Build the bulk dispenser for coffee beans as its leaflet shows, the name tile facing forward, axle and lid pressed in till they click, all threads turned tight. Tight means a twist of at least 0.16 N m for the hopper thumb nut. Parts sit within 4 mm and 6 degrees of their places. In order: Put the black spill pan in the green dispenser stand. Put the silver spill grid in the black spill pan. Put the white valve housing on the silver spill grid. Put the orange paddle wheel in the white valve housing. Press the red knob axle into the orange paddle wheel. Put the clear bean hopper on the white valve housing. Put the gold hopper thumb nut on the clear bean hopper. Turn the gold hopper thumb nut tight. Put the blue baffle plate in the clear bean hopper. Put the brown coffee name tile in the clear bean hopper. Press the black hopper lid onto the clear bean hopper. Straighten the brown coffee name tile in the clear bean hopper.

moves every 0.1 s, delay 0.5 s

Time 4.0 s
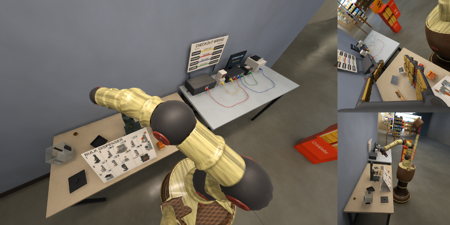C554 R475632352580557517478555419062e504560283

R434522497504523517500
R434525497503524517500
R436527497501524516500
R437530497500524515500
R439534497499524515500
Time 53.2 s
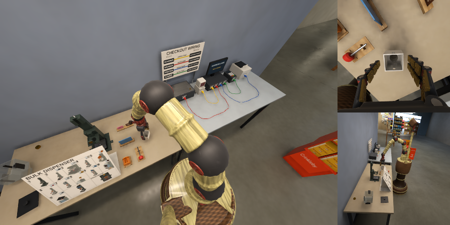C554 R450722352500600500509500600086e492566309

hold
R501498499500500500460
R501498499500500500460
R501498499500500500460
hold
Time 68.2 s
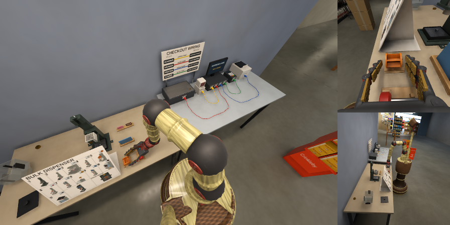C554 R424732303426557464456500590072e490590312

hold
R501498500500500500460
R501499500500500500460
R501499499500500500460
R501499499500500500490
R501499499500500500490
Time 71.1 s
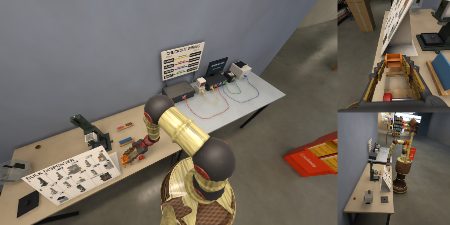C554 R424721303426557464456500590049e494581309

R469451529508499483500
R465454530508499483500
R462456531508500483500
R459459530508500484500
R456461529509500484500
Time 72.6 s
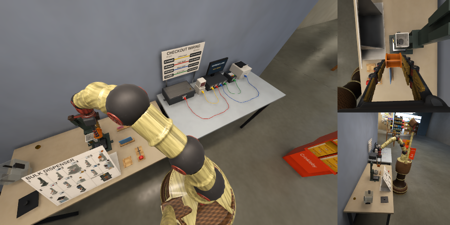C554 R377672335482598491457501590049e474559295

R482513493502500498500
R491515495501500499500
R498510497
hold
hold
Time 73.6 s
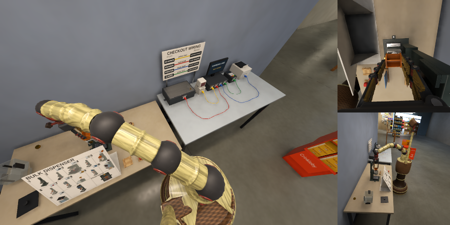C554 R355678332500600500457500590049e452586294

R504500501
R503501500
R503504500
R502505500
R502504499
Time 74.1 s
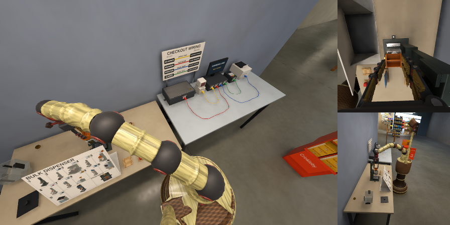C554 R355678333500600500457500590049e452586295

R502503499
R502503499
R502503499
R502503499
R502504499
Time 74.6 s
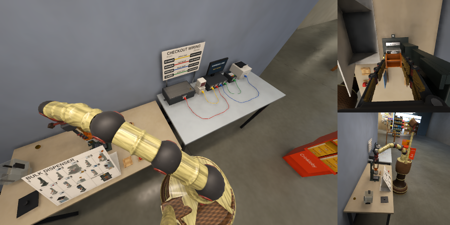C554 R356681334500600500457500590049e451587295

R502504499
R502504499
R501503499
R501503499
R502503499
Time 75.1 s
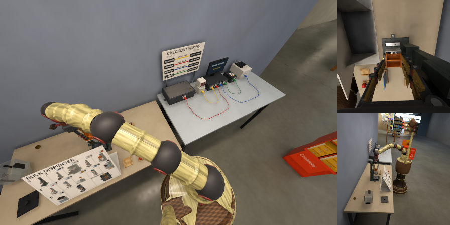C554 R356683333500600500457500590049e451588295

R502504499
R502504499
R502504499
R502504499
R502504499
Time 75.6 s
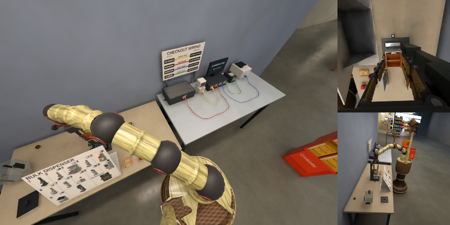C554 R355686333500600500457500590049e451589295

R502504499
R502503499
R502498499
hold
hold
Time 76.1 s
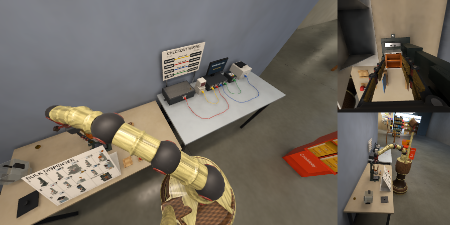C554 R356689333500600500457500590049e450590295

hold
hold
hold
R502498499500500500510
R502498499500500501508
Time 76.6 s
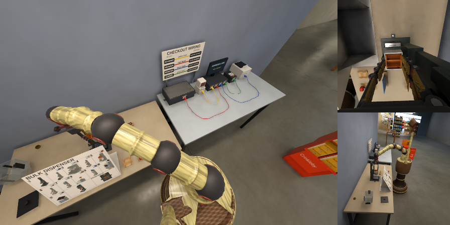C554 R355690333500600501457499590049e450590296

hold
R502498499500500500500
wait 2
R502495499
R502484499
R502472499
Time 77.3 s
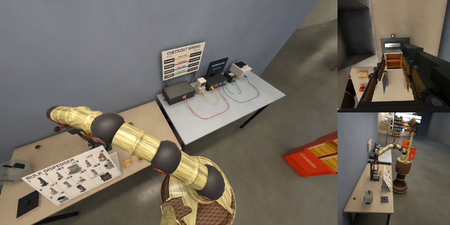C554 R355690333499600501457499590051e450590295

R504464499
R510465497500498500505
R520471495500493501500
R531479492499488501500
R544491490499482502500
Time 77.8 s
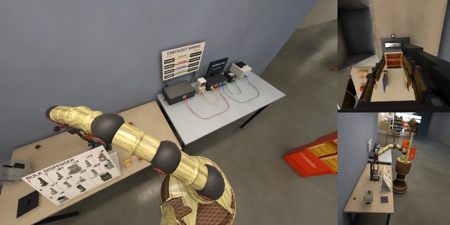C554 R356689333500600501457499590057e451589295

R553501488498476503500
R557508487497473502500
R557512486497472502500
R557517487496472502500
R559520486496471501500
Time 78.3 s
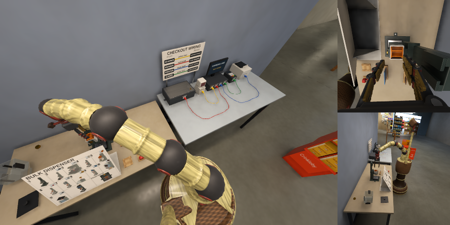C554 R363674332498600500449499586058e458575293

R560521486496470501500
R560523485496469500500
R560525485495469500500
R559528486495469499500
R558531486495469499500
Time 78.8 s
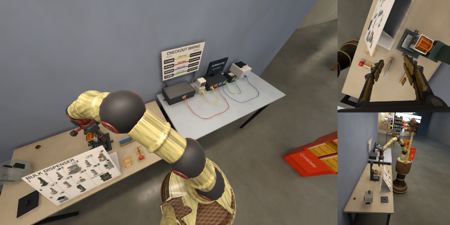C554 R389680325494600494416498554062e475557290

R557534486496469499500
R551536486496471499500
R542536488497475498500
R529531491498484498500
R517522494499491499500
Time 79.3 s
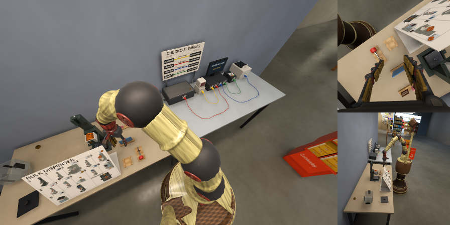C554 R419693318498599485400499503062e485552291

R508510497
hold
hold
hold
R501509498501500500496
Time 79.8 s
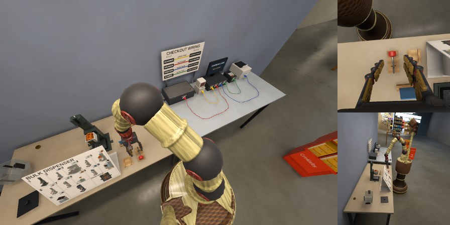C554 R441712312509598480409500459062e484557295

R502521495
R503529493501500500500
R502528493
R503523494
R503517495501501501500
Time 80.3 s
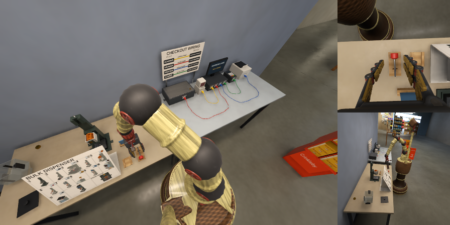C554 R443715312509598480410500456062e484558296

R502513497
R503512497
R502512497
R502511497
R502507498
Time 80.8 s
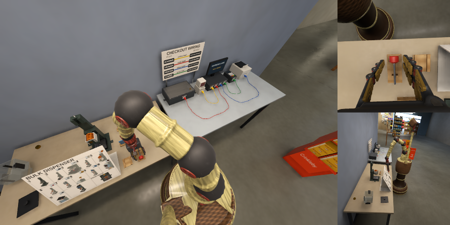C554 R444728309510598481410501456058e477566298

hold
hold
hold
R500498499500499500488
R500498499500499500460
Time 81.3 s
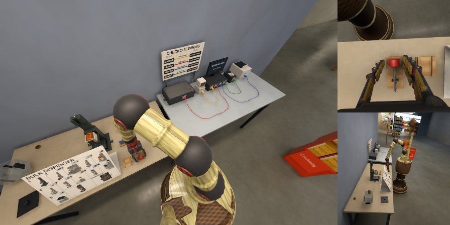C554 R445735307509598482410501457058e474571299

R500498499500500500460
R501498499500500501460
hold
R501498500500500500500
R501499500500500500460
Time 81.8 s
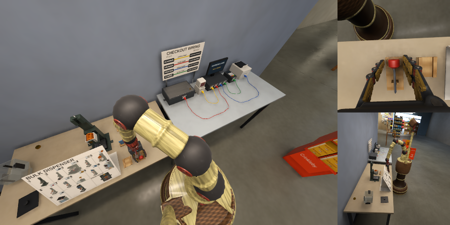C554 R445736307509598482410500456058e473572299

R501499499500500500460
R501498499500500500465
hold
hold
R501497499
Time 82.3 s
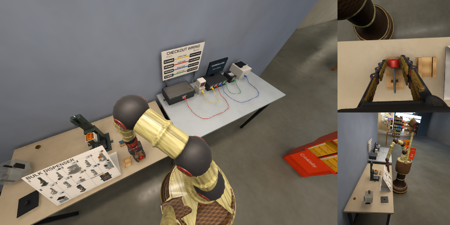C554 R444736307509598482410500456040e473571299

R501488499
R501478500
R501473500
R502476499
R501485499
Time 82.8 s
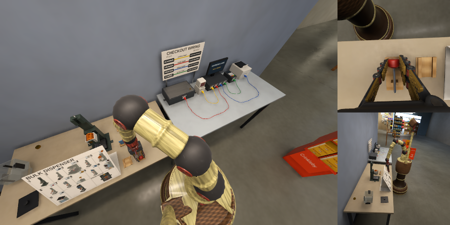C554 R444736307509598482410500456034e473571299

hold
hold
hold
R498487502498500505500
R494475505495500511500
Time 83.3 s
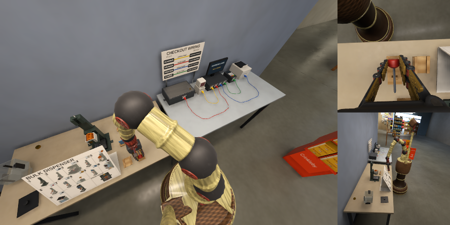C554 R444726307509598482410500456033e478565297

R488468510491500518500
R483469514488500523500
R474471520486500527500
R469473523485500529500e518511532
R466476524485500530500
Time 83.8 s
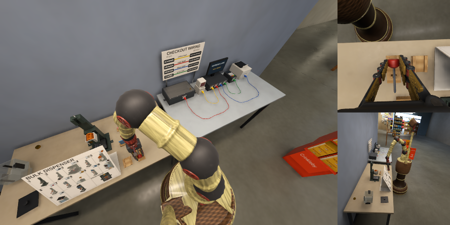C554 R444723308505598480410496456033e480563296

R465478524485500531500
R463480522485500531500
R462482520486501531500
R460485516486501530500
R459488510486501529500
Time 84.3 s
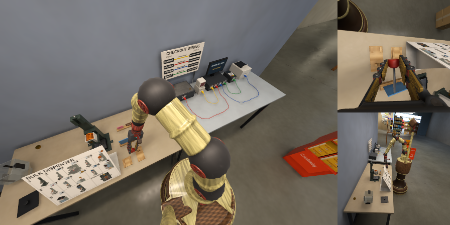C554 R432709316466585459422451462033e493560305

R457492497488501523500
R457496484492501517500
R459497474496501509500
R464498469
R469497470
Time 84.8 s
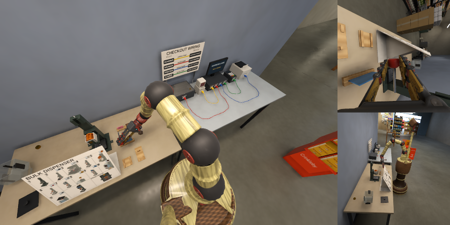C555 R412701326432546442458412479033e493577322

R473498473
R477499479
R481499482
R483498484
R484498484
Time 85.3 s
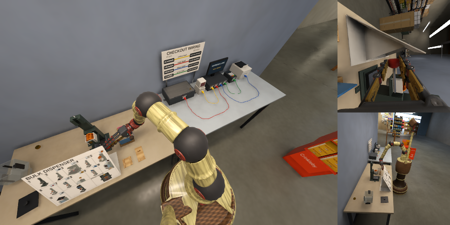C555 R392699316425526439477403488033e482591322

R485498486
R486498488
R487498491
R488498493
R493498495
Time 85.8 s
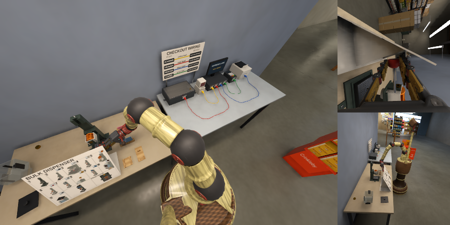C554 R380699307425525439477403488033e474592316

hold
hold
hold
hold
R501496501
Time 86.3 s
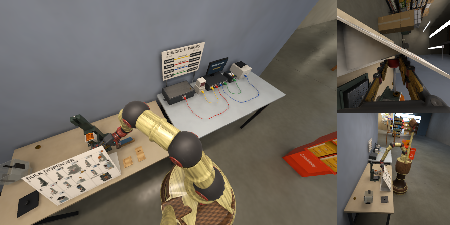C554 R373699302425525439477403488033e470593312

R501495503500499500500
R500495504
R499497504
R498498505
R499498505
R499498505
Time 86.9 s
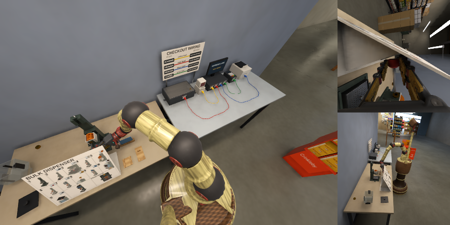C554 R372699302425525439477403488033e470593312

R499498505
R498497505
R498497504
R499498504
R499498504
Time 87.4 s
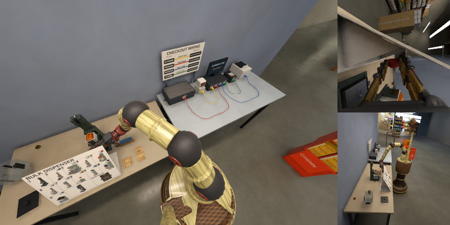C554 R371699305426526438477403488033e470594313

R499498505
R499498505
R499498505
R498497504
R498497504
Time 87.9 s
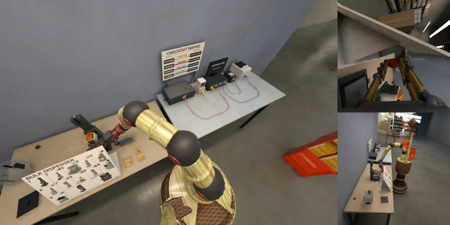C554 R370699308425526438477403488033e470595314

R499498505
R499498505
R499498505
R499498505
R499498505
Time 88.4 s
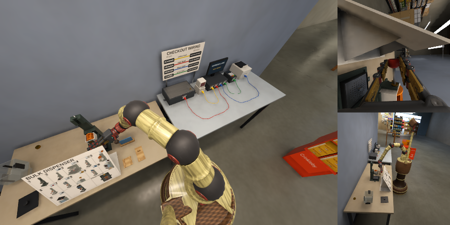C554 R369699310426526438477403488033e470596315

R498498504
R498497504
R499498505
R499498505
R499498505
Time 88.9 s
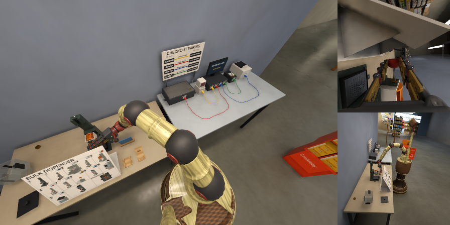C554 R368699313426526438477403488033e469597316

R498497505
R498497505
R499498504
R499498504
R499498504
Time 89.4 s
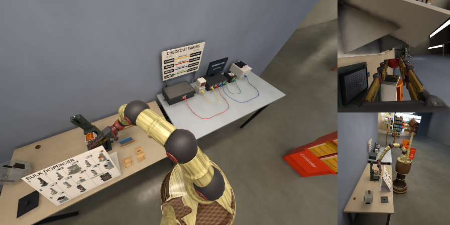C554 R366699316426526438477404488033e469599318

R499498504
R499498504
R499497505
R498497505
R498497505
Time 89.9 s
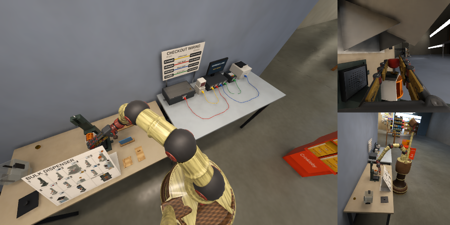C555 R365699319425526438477403488033e469600319

R498498505
R498498506
R497498507
R496498509
R495498511
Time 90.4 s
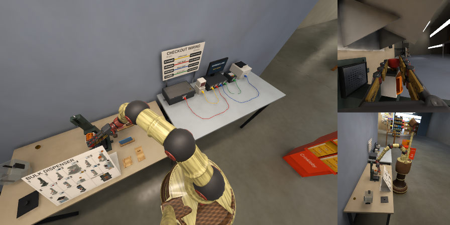C555 R364699321426526438477404488033e469601320

R500499500500500500500
R500498500501502501500
hold
hold
hold
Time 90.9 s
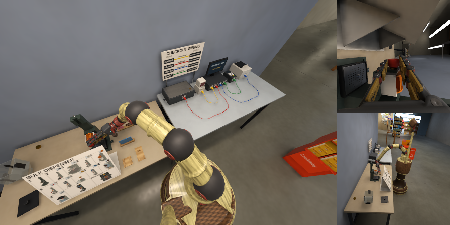C554 R362699323426525437477403488033e467604322

hold
R501498499500500500500
hold
hold
hold
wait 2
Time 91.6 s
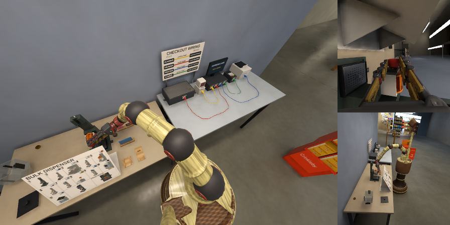C554 R363699322426525437477403488033e468603321

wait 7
R501498499500500500510
hold
hold
hold
hold
hold
R503497501
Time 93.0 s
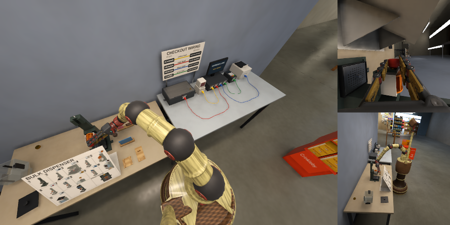C555 R363699322427525437477403488033e468603321

R510494507501502500500
R518491514
R524486519
R524481519501502499540
R519471516504507495540
